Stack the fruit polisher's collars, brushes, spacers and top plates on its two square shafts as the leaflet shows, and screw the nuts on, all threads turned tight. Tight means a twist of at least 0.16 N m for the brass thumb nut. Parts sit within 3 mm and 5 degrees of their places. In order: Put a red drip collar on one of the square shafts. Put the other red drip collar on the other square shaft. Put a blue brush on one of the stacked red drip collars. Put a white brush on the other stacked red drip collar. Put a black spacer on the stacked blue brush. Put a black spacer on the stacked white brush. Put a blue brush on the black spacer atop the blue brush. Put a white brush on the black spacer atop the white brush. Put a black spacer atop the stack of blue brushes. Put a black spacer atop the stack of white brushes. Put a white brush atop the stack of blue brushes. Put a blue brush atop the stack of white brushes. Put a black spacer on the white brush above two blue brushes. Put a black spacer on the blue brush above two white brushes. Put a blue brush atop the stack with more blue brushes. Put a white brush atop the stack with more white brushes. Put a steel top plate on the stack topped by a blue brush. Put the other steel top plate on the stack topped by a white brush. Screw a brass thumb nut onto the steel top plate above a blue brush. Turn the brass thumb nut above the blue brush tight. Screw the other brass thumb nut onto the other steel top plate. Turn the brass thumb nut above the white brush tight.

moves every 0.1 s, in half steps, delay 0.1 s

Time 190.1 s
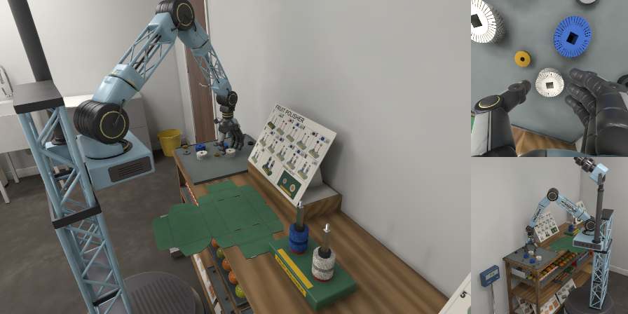C527 R488671618500600500568500573069t500453676i530545678m500545678r470545678e446505571

R500512500
hold
hold
hold
Rt500504500i500497500m500496500r500497500
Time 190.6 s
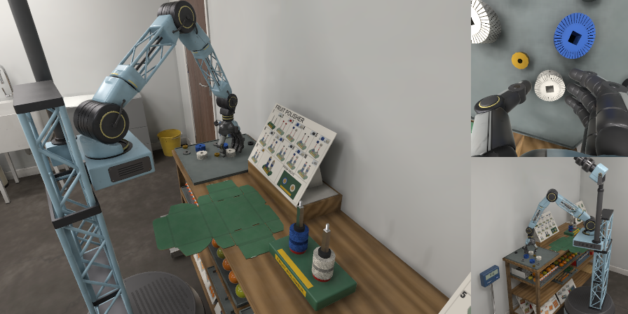C527 R488674619500600500568500573069t500453676i530545678m500545678r470545678e447507572

Rt500507500i500493500m500493500r500493500
Rt500510500i500490500m500490500r500490500
Rt500501500i500499500m500499500r500499500
Rt500505500i500498500m500498500r500498500
Rt500508498i500497499m500496499r500497499
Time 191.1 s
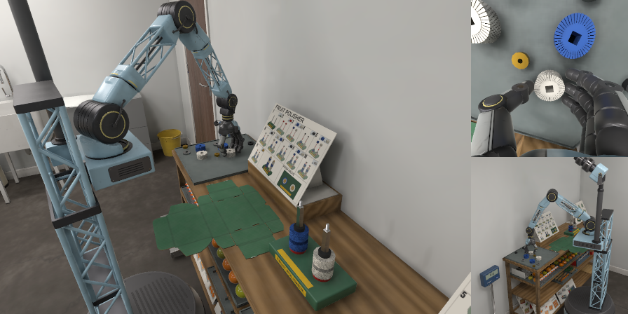C527 R488674619500600500568500573057t500459676i530539678m500539678r470539678e447507572

Rt500511498i500494499m500494499r500494499
Rm500494499
R500492500t500508499i500496500m500491499r500496500
R499478498i500497500m500490499r500497500
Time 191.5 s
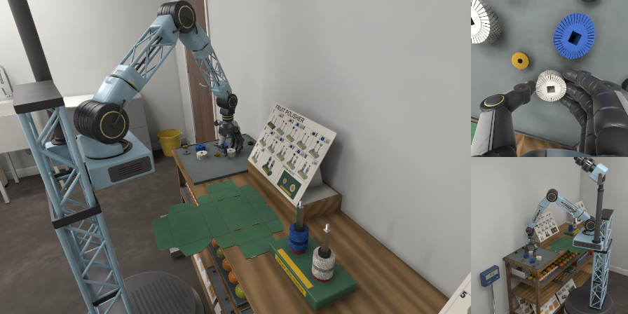C527 R488674619500600500568500573052t500464675i530533677m500539678r470533677e447507572

R504460483500496500500t500508499i500497500m500489498r500497500
R512444459500490500500m500488498
R523438435500486500500i500498500r500498500
R528442418499486503500
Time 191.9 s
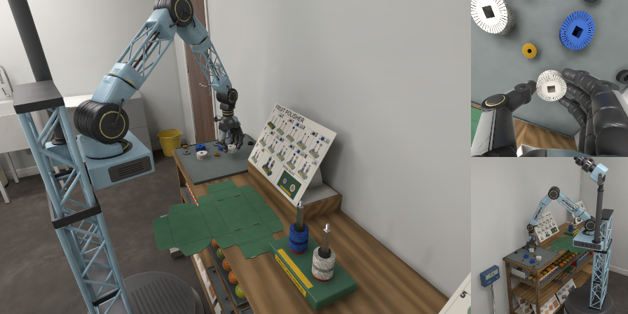C527 R490664613501600500565499576052t500465676i530530677m500540679r470530677e446501567

R529450408499486503500
R531454404498484501500m500489498
R530456402498484501500t500506499m500490499r500501500
R530460402498484501500t500505499i500501500
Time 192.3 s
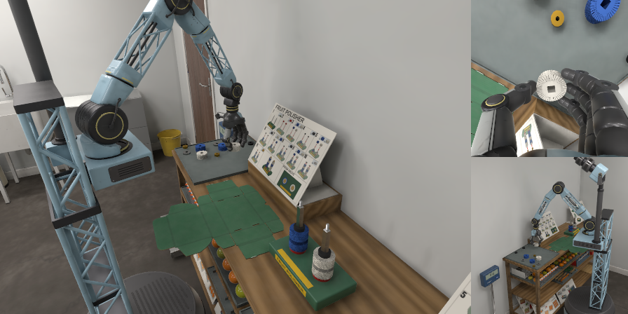C527 R497653591500600500554500584052t500465676i530529677m500540679r470529677e449488547

R531462401500486500500
R531462401500486500500t500504499m500491498
R531464401498484501500i500501500
R531466401498484501500m500489498
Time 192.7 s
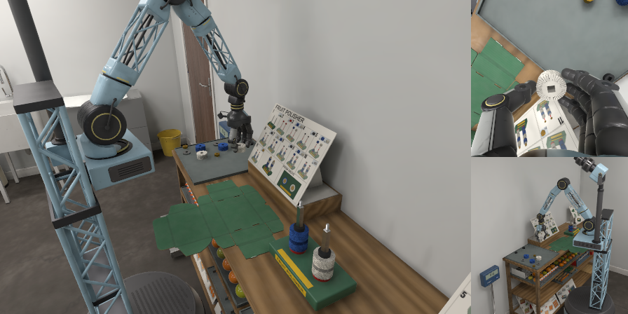C527 R503645573501600501546499589052t500464676i530530677m500540679r470530677e450482535

R531466401498486501500t500506499
R531466401498486501500t500508498i500499500m500489498r500499500
R530468399498484501500m500488498
R533468400500484500500
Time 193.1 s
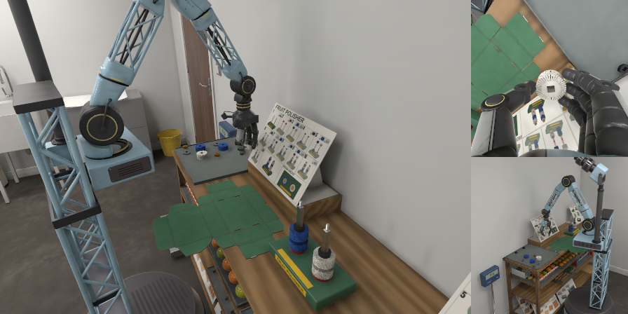C527 R510638552500600500535500594052t500464676i530530677m500539679r470530677e450477520

R533468400500486500500
R531468401498486501500
R530470399498484501500
R533470400500484500500t500507499m500489498
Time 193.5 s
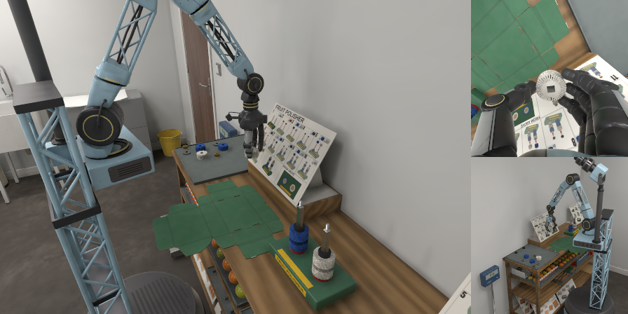C527 R517632530500600500524500597052t500464675i530530677m500539679r470529677e449473506

R532470398500486500500
R532472398498486501500
R530474399498484501500t500506499m500490498r500501500
R533472400500484500500i500501500
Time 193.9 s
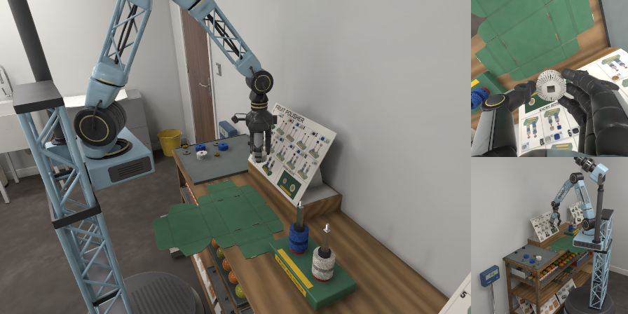C527 R524626509500600500513500599052t500464676i530530677m500539679r470529677e447471494

R532472398500486500500m500491498
R532474398500486500500m500490498
R532476398499484498500m500489498
R532476398497484499500e504506466
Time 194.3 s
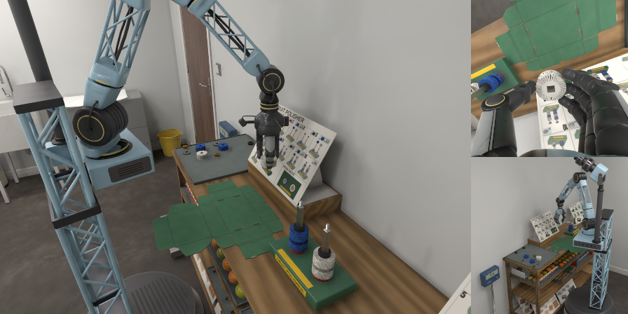C527 R531620487500600501501499600052t500464676i530530677m500539678r470530677e447471484

R532478398498484501500t500507499i500499500e507508467
R532480398500486500500
R533480396500486500500
R533480396499484498500
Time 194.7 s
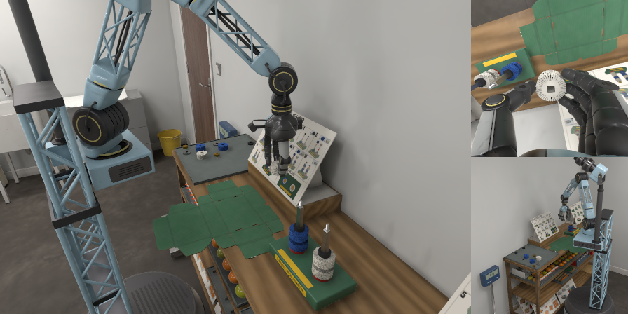C527 R538615465500600501490499599052t500464676i530530677m500539679r470530677e448473476

R532484398499484498500t500506498i500501500m500491498
R532490398500486500500
R530496402498486501500t500505499m500491499
R527506413497486499500m500489498
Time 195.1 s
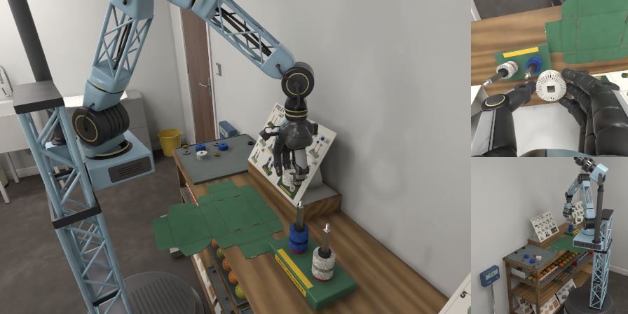C527 R545612441499600500477499597052t500464676i530530677m500539678r470530677e453478463

R521514437499490498500t500507499i500499500m500488498r500499500
R512518464t500508498
R505516485
R501508497m500489498
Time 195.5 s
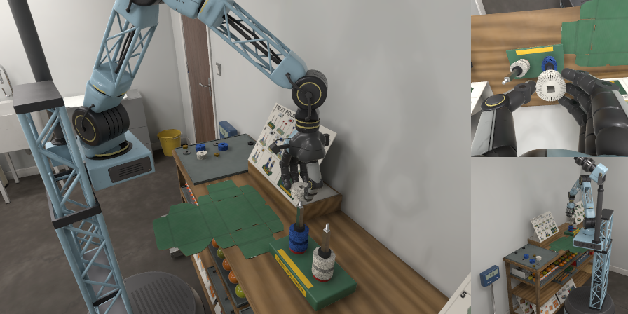C527 R548616431500600500473499596052t500464676i530530677m500539678r470529677e456482458

Rt500507499m500490498
Rt500506499r500501500
Ri500501500
R500504500t500506499m500491498
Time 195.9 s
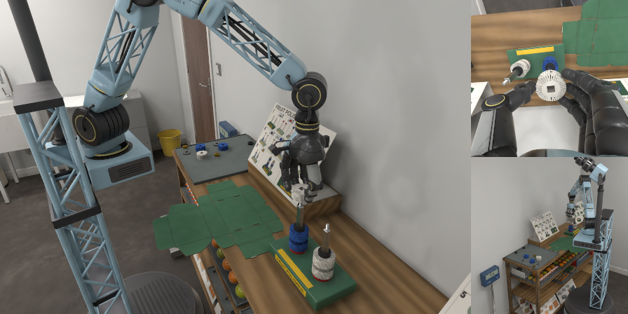C527 R548616431500600500473500596052t500464676i530530677m500539678r470530677e456482458

R500514500502502499500m500490498
R500526500m500489498
R498532501t500507499
R498530501i500499500
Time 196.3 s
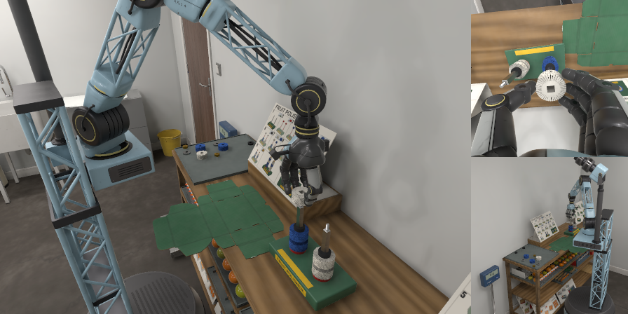C527 R548621431500600501474499596052t500464676i530530677m500539678r470530677e458484457

R500524500
R499520498
R500520500m500490498
R500532500t500506498i500501500
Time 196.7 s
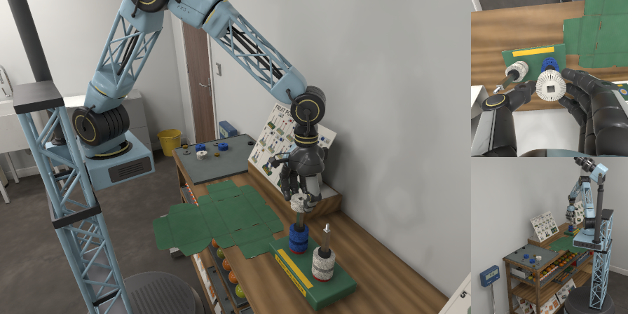C527 R548626431500600501474499596052t500464676i530530677m500539678r470530677e460486456

R500552500t500505499m500491499
R500564500
R500564500m500489498
R498550501t500506499
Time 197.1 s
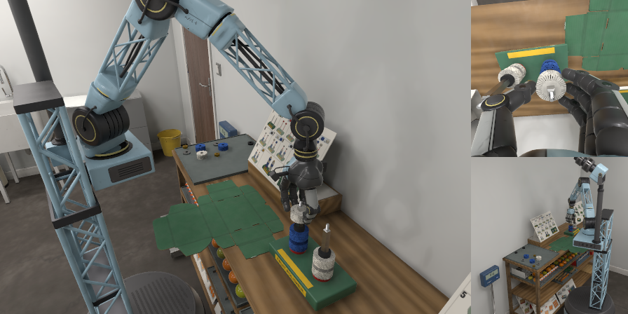C527 R548638431500600501474499596052t500464676i530530677m500539679r470530677e466491454

R498534501
R500516500
hold
hold
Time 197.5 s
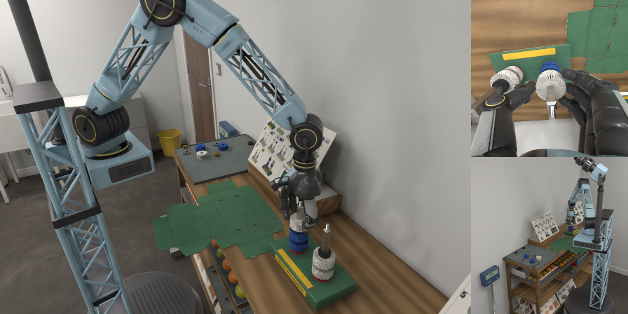C527 R548642431500600501474499596053t500464676i530531677m500539679r470530677e468493453

Rt500505499m500492499
R500498500t500502500m500497500
Rt500499500m500501500
R500496500i500501500r500501500
R500484500t500499500i500502500m500501500r500502500
R498466501t500499500i500502500
R499436503500502500500t500497500i500504500m500503500r500504500
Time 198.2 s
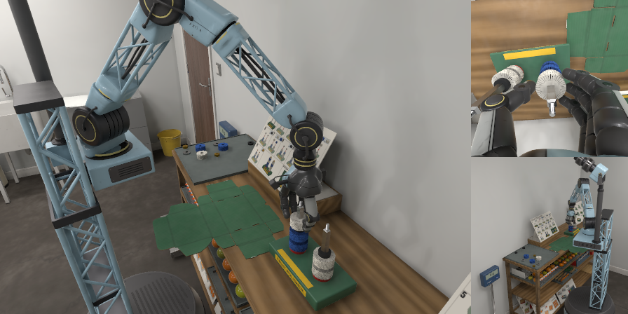C527 R548640431500600501474499596056t500462676i530532677m500541679r470531677e467492453

R498412508501504502500t500493499i500509500m500506499r500509500
R487406532501506502500t500491500i500511501m500508500r500512501
R479420559501510502500i500509501m500505500
R471448588498512501500t500496500m500501500
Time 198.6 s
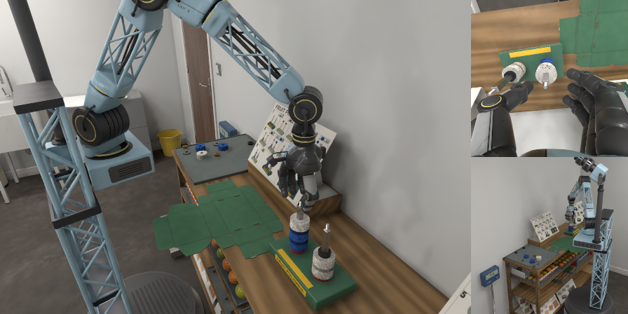C527 R546621437500600501478499598070t500455676i530542678m500548679r470542678e457482460

R468474602498510501500i500503500
R464496607501510502500m500498500
R463506605501510502500m500498500r500501500
R463514605501510502500
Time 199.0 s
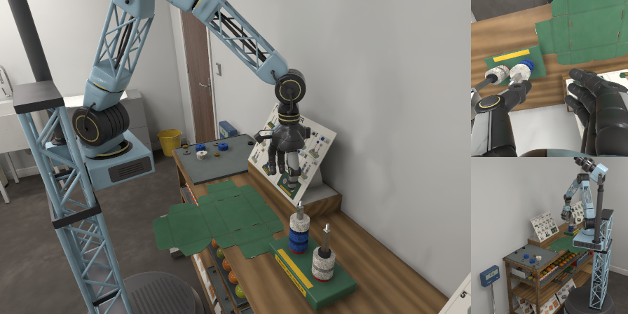C527 R538618459500600501486500599070t500453676i530545678m500546679r470544678e451475471

R464518607501510502500
R464522607500512500500
R463522605500512500500
R463524605500510500500
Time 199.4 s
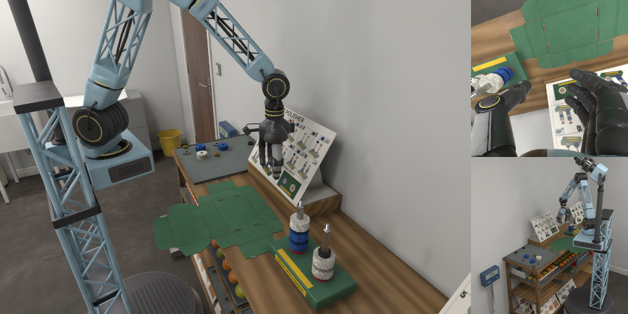C527 R531623482500600500495500600070t500453676i530545678m500546679r470545678e448472481

R465524604501510502500
R465526604501510502500
R467526604500510500500
R465528604500510500500
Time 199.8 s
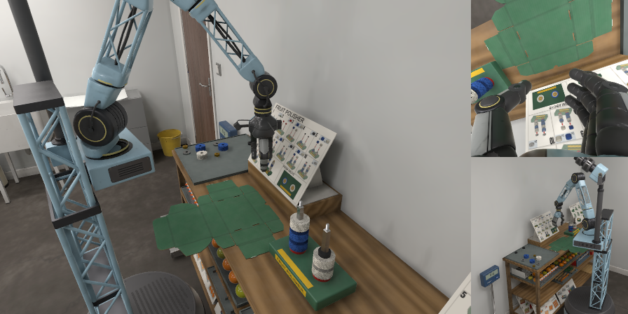C527 R524628501500600500501500600070t500453676i530545678m500546679r470545678e448472489

R465526604502510499500
R465526604503510501500
R465526604501510502500
R465528604500510500500
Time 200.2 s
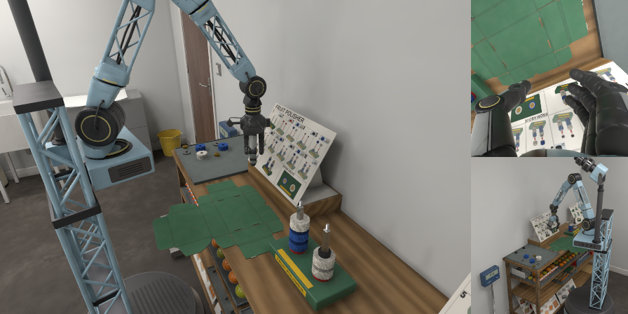C527 R515634526499600500510500599070t500453676i530545678m500546679r470545678e450473503

R466526605500510500500
R466526605502510499500
R466526605502512499500
R465526604500512500500e496516572
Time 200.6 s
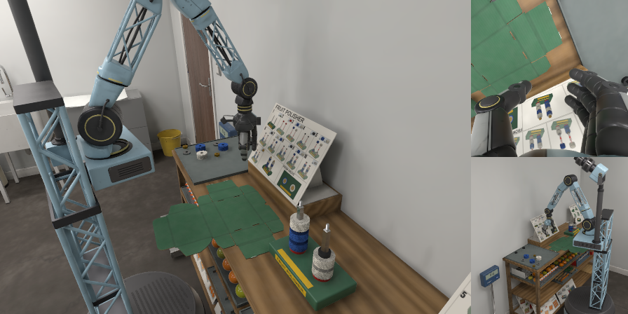C527 R509639546500600500517500599070t500453676i530545678m500546679r470545678e450475513

R465524604500510500500e494518573
R466524605500510500500e495520570
R467524604502510499500e496520567
R466524605502510499500e494522568
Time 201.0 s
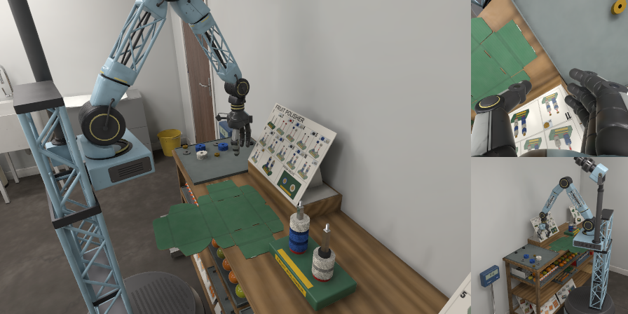C527 R501645571500600500526500596070t500453676i530545678m500546679r470545678e449480532

R464524607502510499500e490524569
R465524604500510500500e488528570
R466522603500510500500e485530569
R466522605502510499500e482530569
